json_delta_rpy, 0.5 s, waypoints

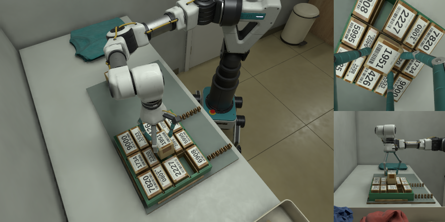R 626 -348 150, 10 5 -99, 57 -82 1, 61, tips 0 -49 199, 25 18 199, -26 18 199. Base. Camera 998 -275 875, -57 -6 -82, -9 100 -1

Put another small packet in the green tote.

{"arm": {"position": {"x": 0.2, "y": -0.4, "z": -8.8}, "rotation": {"roll": 0.1, "pitch": -0.5, "yaw": 0.0}, "grip": 0.27, "thumb": {"thumb_x": 0.0, "thumb_y": 20.6, "thumb_z": -2.1}, "index": {"index_x": 0.6, "index_y": -12.1, "index_z": -1.4}, "middle": {"middle_x": 0.9, "middle_y": -13.3, "middle_z": -1.7}}, "base": {"forward": 0.0, "left": 0.1, "turn_left": 0.0}}
